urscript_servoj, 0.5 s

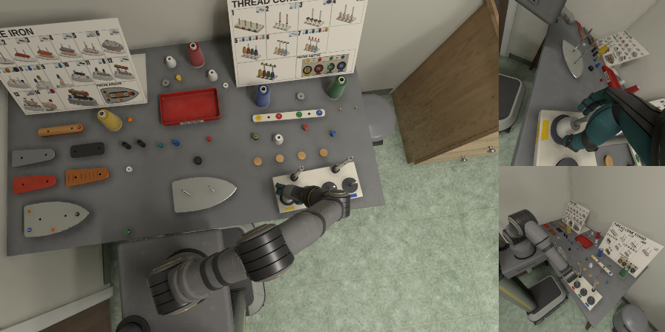R joints 76 46 4 95 30 65 -144, 242 -321 66, 0 0 -100, 61 79 0, 49, tips 13 9 105, 18 70 106, 3 70 105. Torso joints 595. Base. Camera 152 -180 1095, 19 -3 -98, -15 -99 0
servoj([1.3237, 0.8002, 0.0687, 1.6642, 0.5150, 1.1403, -2.5100])
rq_move(101)
set_thumb([0.013, 0.009, 0.105])
set_index([0.018, 0.070, 0.106])
set_middle([0.003, 0.070, 0.105])
set_torso([0.595])
set_base([0.000, 0.000, 0.0000])

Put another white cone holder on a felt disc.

servoj([1.2413, 0.4676, 0.1349, 1.8751, 0.4821, 1.2459, -2.4445])
rq_move(91)
set_thumb([0.013, 0.007, 0.105])
set_index([0.018, 0.072, 0.106])
set_middle([0.003, 0.072, 0.105])
